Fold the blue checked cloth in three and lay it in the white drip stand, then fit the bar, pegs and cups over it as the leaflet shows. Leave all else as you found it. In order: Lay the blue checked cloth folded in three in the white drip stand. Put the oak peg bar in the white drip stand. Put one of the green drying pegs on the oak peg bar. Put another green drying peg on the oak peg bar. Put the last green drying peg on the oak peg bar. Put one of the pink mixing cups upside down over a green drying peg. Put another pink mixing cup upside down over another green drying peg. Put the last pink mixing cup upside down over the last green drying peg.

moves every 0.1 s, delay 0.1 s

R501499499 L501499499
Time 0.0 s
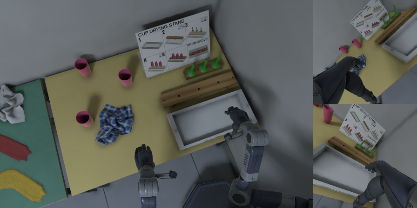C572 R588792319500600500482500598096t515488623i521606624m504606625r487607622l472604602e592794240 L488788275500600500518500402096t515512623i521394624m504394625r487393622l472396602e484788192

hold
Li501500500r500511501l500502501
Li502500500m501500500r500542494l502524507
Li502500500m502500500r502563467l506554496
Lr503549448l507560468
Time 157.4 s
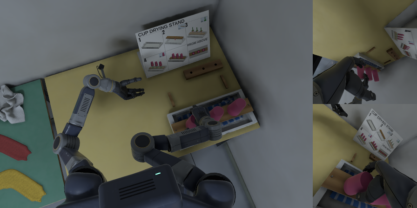C572 R546803327500600497477503597070t515503625i524589626m506588626r490543558l478540552e484742283 L478780364599496516492403523088t515505624i524402626m506402625r490460566l479461560e398770290

Rr500499505
Rr500499505l500500502
R500499499r500498503l500500502
Rt500501500r500500502
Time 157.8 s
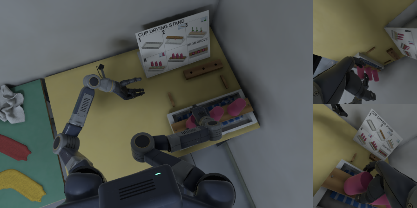C572 R546803327500600497477503597076t515501624i524592625m506592625r490540565l478539557e484742283 L478780364599496516492403523088t515505624i524402626m506402625r490460566l479461560e398770290

R501497499r500500501l501500502
R501493499
R501484499
R501473498
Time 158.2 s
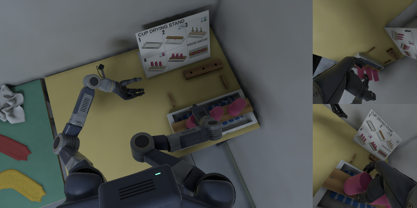C572 R546801327500600497477503597075t515502624i524592625m506592625r490540566l479539559e484741282 L478780364599496516492403523088t515505624i524402626m506402625r490460566l479461560e398770290

R501460493e497480503
R500452486e495475501
R499453475e495477498
R499460465e495482496
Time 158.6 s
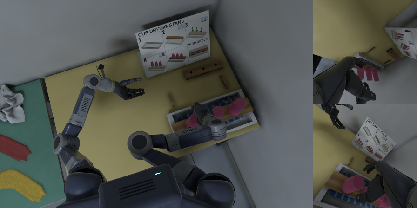C572 R546783323501600497477503597075t515502624i524592625m506592625r490540566l479539559e482733283 L478780364599496516492403523088t515505624i524402626m506402625r490460566l479461560e398770290

R499470466e498487497
R499478473e498490498
R500489485
R501497495
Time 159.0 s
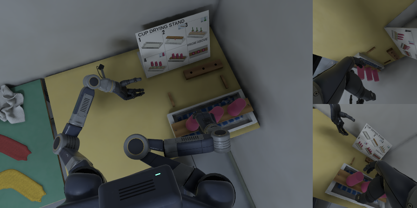C572 R545771310500600498477502597075t515502624i524592625m506592625r490540566l479539559e481727281 L478780364599496516492403523088t515505624i524402626m506402625r490460566l479461560e398770290

hold
R501500499
hold
hold
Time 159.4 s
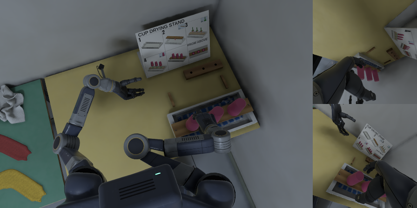C572 R545771310500600497477503597075t515502624i524592625m506592625r490540566l479539559e481727281 L478780364599496516492403523088t515505624i524402626m506402625r490460566l479461560e398770290

hold
hold
hold
hold
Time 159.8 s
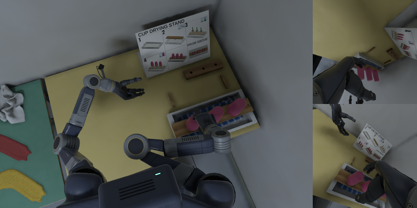C572 R545771310500600497477503597075t515502624i524592625m506592625r490540566l479539559e481727281 L478780364599496516492403523088t515505624i524402626m506402625r490460566l479461560e398770290

hold
hold
hold
hold
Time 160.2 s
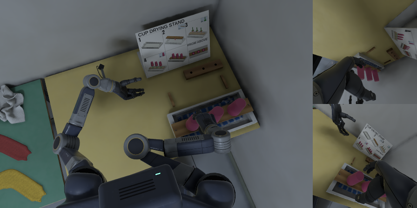C572 R545771310500600497477503597075t515502624i524592625m506592625r490540566l479539559e481727281 L478780364599496516492403523088t515505624i524402626m506402625r490460566l479461560e398770290

done
